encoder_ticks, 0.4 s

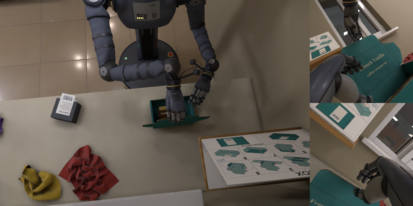R joints 70 -2 -60 90 6 -93 60, 626 94 298, 44 1 -90, 90 3 44, 17, tips 15 31 125, 21 62 125, 4 63 126, -13 63 122, -27 66 110. L joints -9 12 10 115 89 -38 -67, 517 192 130, 71 -46 -53, -44 29 -85, 68, tips 15 -5 125, 21 -88 125, 4 -88 126, -13 -89 122, -27 -91 109. Torso joints 708. Base. Camera 801 -30 1279, -24 2 -97, 10 100 0
2849,2027,1361,3068,2122,986,2726,17,15,31,125,21,62,125,4,63,126,-13,63,122,-27,66,110,1947,2188,2162,3359,3061,1616,1284,68,15,-5,125,21,-88,125,4,-88,126,-13,-89,122,-27,-91,109,708,0,0,2048

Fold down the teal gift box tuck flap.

2818,2035,1341,3074,2099,1003,2744,4,15,37,124,21,56,125,4,56,126,-13,53,122,-27,55,110,1941,2196,2151,3334,3101,1631,1238,68,15,-5,125,21,-87,125,4,-88,125,-13,-89,122,-27,-90,109,708,0,0,2048
